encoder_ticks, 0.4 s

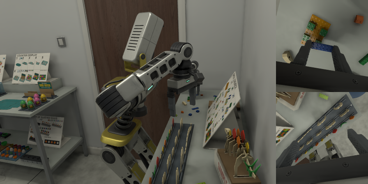R joints 137 58 -100 109 -57 110 -101, 340 -260 297, 0 0 -100, -41 -91 0, 110. L joints 104 113 -103 115 85 -92 -66, 244 513 47, 1 1 -100, 93 37 1, 47. Torso joints 319. Base. Camera 514 -1011 651, -40 85 -34, 92 39 -10
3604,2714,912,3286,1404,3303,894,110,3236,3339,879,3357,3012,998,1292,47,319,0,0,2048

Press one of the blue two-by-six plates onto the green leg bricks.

3604,2714,911,3287,1404,3302,894,110,3242,3390,867,3411,2998,990,1133,37,320,0,0,2048
